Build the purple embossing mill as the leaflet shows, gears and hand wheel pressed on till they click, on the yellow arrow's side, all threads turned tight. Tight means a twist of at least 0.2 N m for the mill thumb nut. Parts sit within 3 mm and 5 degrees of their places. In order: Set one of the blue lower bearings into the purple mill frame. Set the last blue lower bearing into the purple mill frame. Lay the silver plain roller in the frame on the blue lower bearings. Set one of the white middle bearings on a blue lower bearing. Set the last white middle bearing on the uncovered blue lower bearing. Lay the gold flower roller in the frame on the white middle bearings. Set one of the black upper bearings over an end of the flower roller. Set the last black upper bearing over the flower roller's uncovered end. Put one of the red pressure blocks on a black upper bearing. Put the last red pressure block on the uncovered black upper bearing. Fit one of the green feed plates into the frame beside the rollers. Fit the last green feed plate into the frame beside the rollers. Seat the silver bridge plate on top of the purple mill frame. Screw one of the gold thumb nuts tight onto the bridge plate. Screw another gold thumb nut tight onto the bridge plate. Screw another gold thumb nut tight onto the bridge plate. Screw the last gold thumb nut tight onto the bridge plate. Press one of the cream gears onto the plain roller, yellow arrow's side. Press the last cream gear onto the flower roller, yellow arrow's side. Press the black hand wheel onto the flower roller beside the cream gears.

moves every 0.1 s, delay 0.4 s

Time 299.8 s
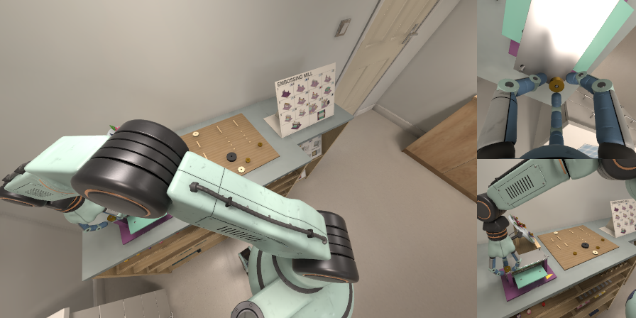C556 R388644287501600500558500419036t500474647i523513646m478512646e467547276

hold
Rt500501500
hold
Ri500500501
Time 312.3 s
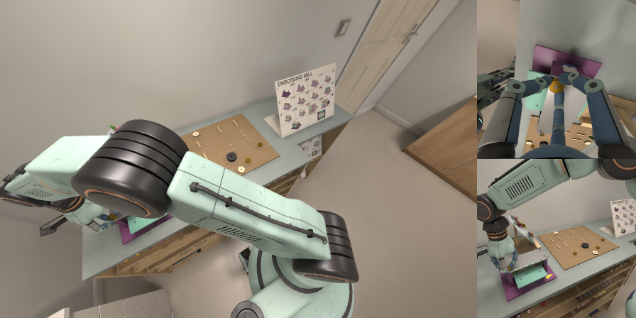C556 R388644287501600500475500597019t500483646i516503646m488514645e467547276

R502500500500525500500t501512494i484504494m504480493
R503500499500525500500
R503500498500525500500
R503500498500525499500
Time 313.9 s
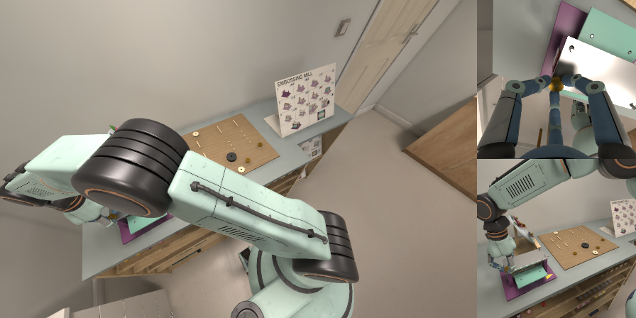C556 R388644287500600500595500532020t500482646i516509647m483506646e467546276

hold
Rt500508496i488495494m507492496
Rt500503499i496498499m502497499
Rt500499500i501501500m499500500
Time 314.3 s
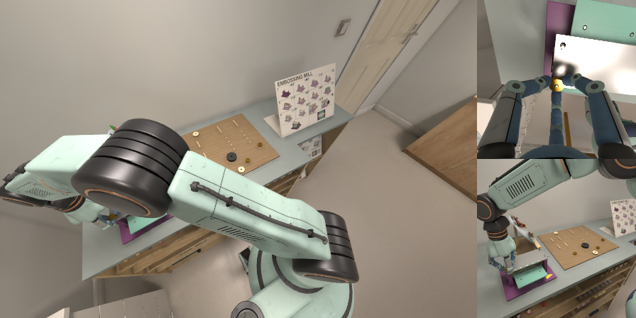C556 R388644287500600500599500516021t500482646i517509647m484509646e467546276

Rt500497500i503502500m497501500
Rt500495500i504503500m496502500
R500501500t500491500i508505500m492504500
Rt500493500i509505500
Rt500496500i508505500m496503501
Ri506504500
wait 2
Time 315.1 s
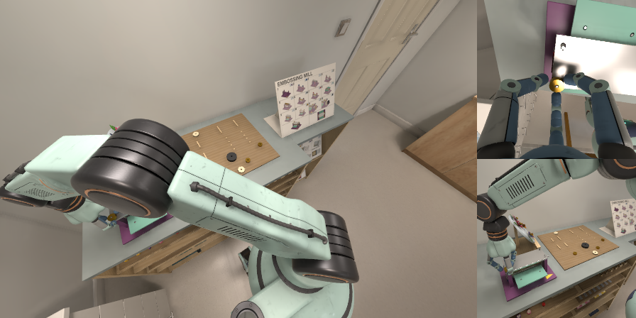C556 R388644287500600500599500516033t500475646i521512646m478512646e467546276

R500488500i501500501
R503477502i500500501
R518479513i497498500
R535486526i496498500
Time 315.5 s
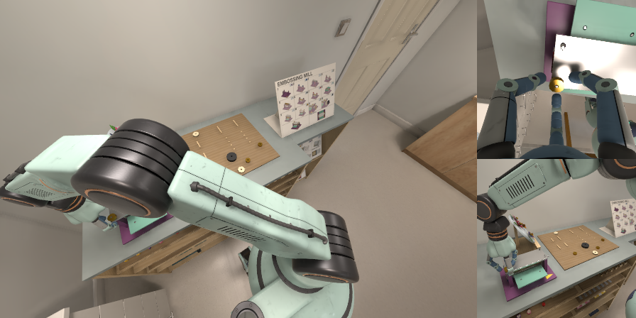C556 R388644287500600500599500516042t500472646i527516646m476514647e467546276

R544491533
R546494535
R547495535
R548494535
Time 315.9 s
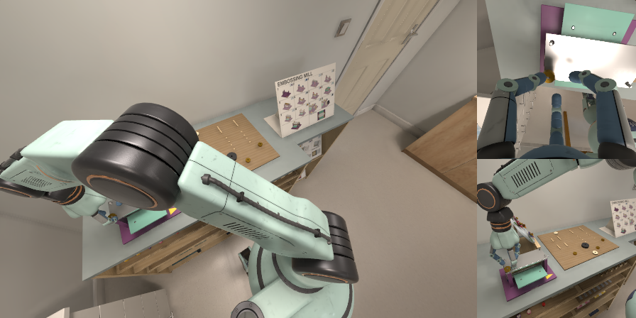C556 R394637292500600500599500516041t500472646i526515647m476514647e471541278

R547494535
R547495535
R547497535
R548499535501499499500
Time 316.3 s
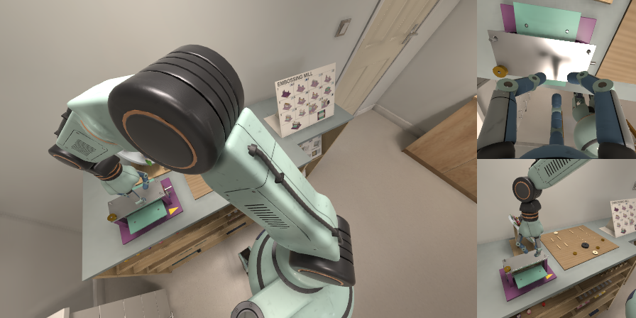C556 R414634307500600500599500516040t500472646i524514647m476514647e485529283

R547500535
R547500535
R547500535
R548499536
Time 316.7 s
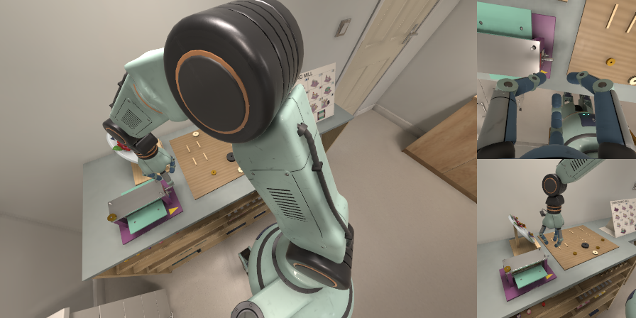C556 R436632322499600500599501516040t500472646i524514647m476514647e499521288

R548500536
R547500535
R547501535
R547502535500499499500
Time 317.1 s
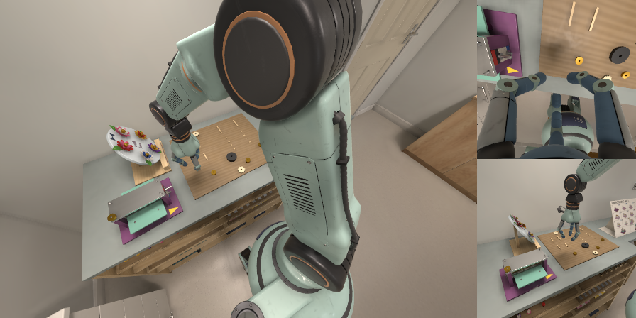C556 R457632337500600500599500517040t500472646i524514647m476514647e509518292

R547505536
R547510536
R545515534501500499500
R545518534
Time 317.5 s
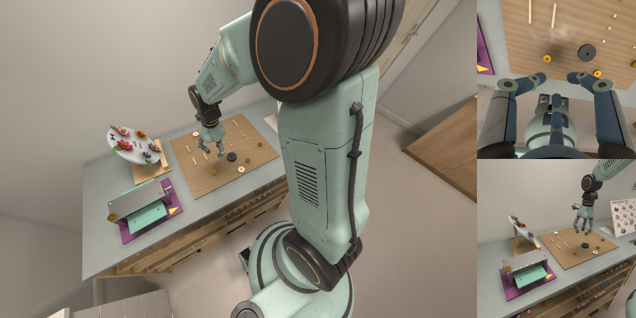C556 R478632353499600500599501517040t500472646i524514647m476514647e518516296

R545520534
R545520534
R545520534
R542520533
